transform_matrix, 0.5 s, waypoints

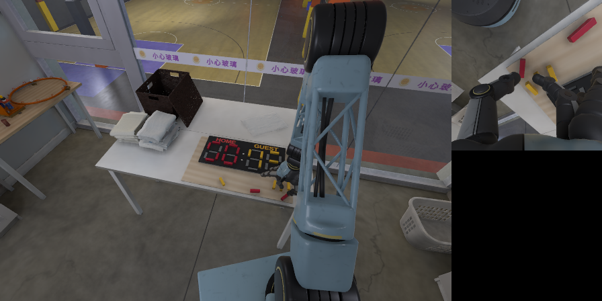R 503 -201 73, 1 -1 -100, 88 47 0, 23, tips 0 -25 176, 30 123 158, 0 22 177, -30 120 161. Camera 18 188 929, 67 -13 -73, -19 -98 0
matrix: -0.475 0.880 0.006 0.503 0.880 0.475 -0.010 -0.201 -0.011 0.001 -1.000 0.073; gripper: 0.023; thumb: 0.000 -0.025 0.176; index: 0.030 0.123 0.158; middle: 0.000 0.022 0.177; ring: -0.030 0.120 0.161

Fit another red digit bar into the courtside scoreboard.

matrix: -0.436 0.900 0.005 0.491 0.900 0.436 -0.010 -0.200 -0.011 0.001 -1.000 0.064; gripper: 0.018; thumb: 0.000 -0.021 0.175; index: 0.030 0.123 0.159; middle: 0.000 0.017 0.176; ring: -0.030 0.122 0.160
